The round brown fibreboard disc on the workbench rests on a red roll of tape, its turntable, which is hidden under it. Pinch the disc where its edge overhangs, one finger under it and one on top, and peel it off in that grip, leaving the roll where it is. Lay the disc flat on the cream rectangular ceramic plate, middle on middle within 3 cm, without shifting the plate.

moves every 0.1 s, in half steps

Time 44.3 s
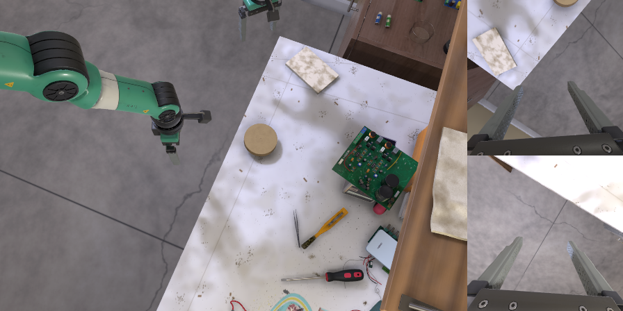C570 R468741350501600501502501400080e434629338 L520730431502600499409501460080e480622423

hold
R508500494501502499500 L506506500500502497500
R519500485501506496500 L513514498498504490500
R535500472503512491500 L520526494498506482500
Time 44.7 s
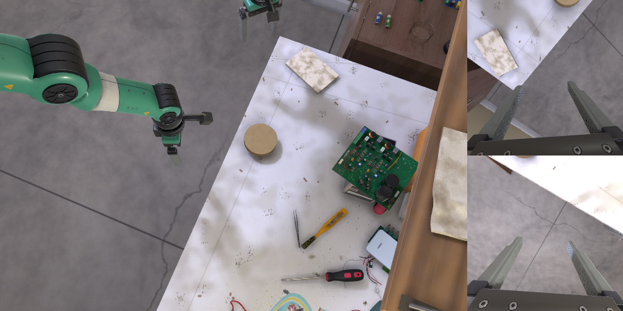C570 R469741349502600502500502400080e434630337 L521731431504600499408504461080e478624423

R547500456504518487500 L527534489498508473500
R554502443504520484500e473538453 L529538484498510468500e442564489
R549504434504522484500e459550447 L526534478498512465500e420582482
R539508427502522483500 L519530474496512463500
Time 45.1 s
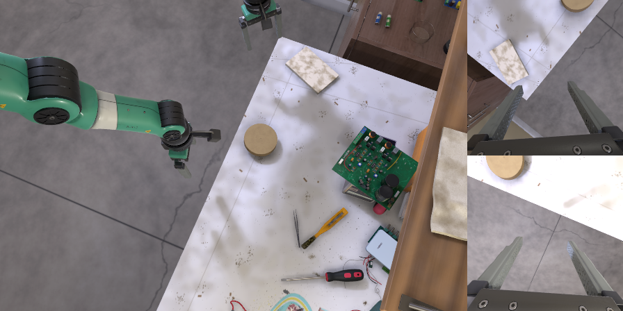C570 R477742340510599503489504401080e431634330 L526737428521598496408519466080e471633422

R532510420502524480500 L513524466496512461500
R526514412502526480500 L509520456496514458460
R513516405501528479500 L503512448497514456460
R499516402501528479500 L495502441497514456460
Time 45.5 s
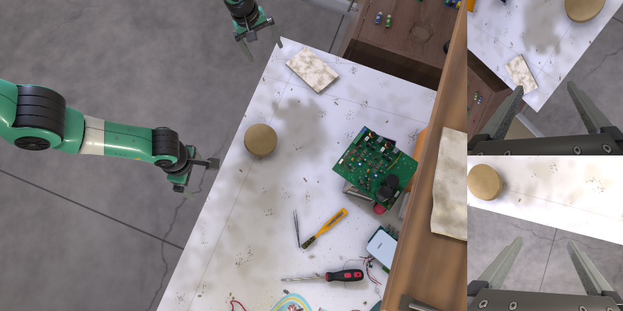C570 R481744326521598502475508403080e424641322 L527740421543590492412539472071e456644418

R484516403499528477500 L493490438497514456460
R472514405499528477500 L485482434497514456467
R461512408498528479500 L484472433499512455500
R451510412497528477500 L480462431502512455500
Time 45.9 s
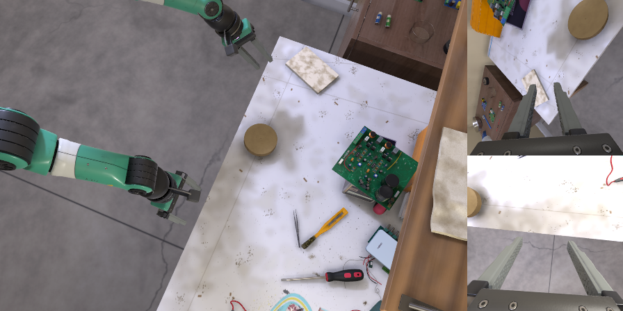C570 R476746311533595498462512408080e411649316 L525737411562577487422559478030e440651413

R440506418495528479500 L477452431502510455500
R433504426495528479500 L473444433504510455500
R426498433494526480500 L471436434506508453500
R420494439494526480500 L470428436507506455500
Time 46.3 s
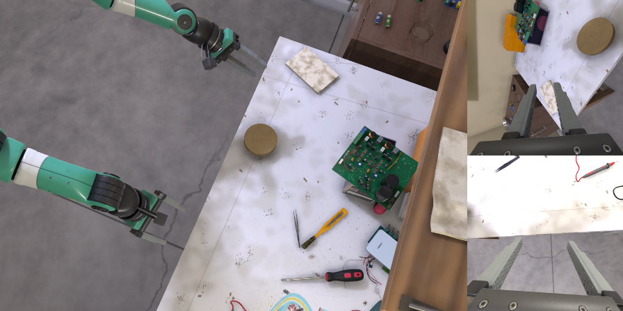C570 R466746298542590490450515415080e394653315 L521728400579560485439577484030e425654410

R415488447494526480500 L468418437510506454500
R412484453494526483500 L467408439511504456500
R410478462494524483500 L464398436514504456500
R410474467492524485500 L460394435516502457500
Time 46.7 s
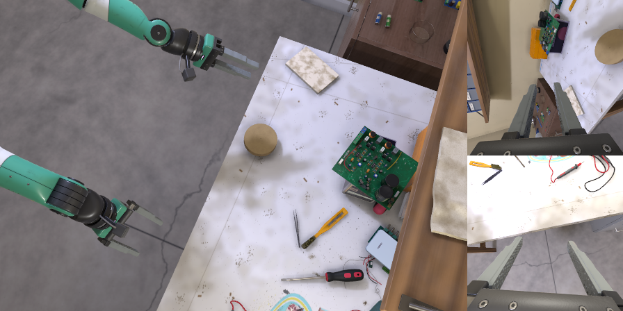C570 R451743291549585481440518422080e377654320 L516714390591539486460591491030e413654412

R407468476491524483500 L456392431517502461500
R409464480490522485500 L453396428516502466500
R416462487491520486500 L454406429513502471500
R426462491493518487500 L457422432509502479500
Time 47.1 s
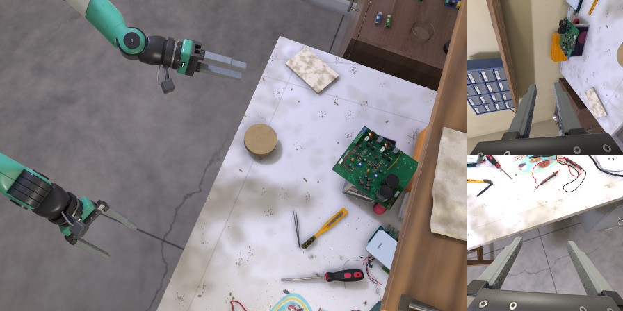C570 R437738288553580471432520429080e363652328 L508697379597523489477597499030e408653420

R442468495494516489500 L463442443507504484500
R456474497496512493500 L470458456
R474484498 L481476474503502494500
hold
